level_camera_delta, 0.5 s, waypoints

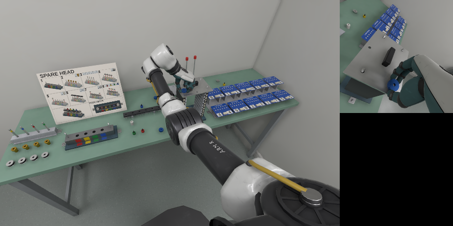R 72 470 624, 0 100 0, 97 0 24, 21, tips 15 28 124, 24 65 125, 6 64 126, -10 42 56, -22 42 51. Base. Head -28 45. Camera 713, 0 71 70, 100 0 0

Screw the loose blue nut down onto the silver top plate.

R500500500500430500514t499492500i500508500m500508500r500498504l500498503 B500500500
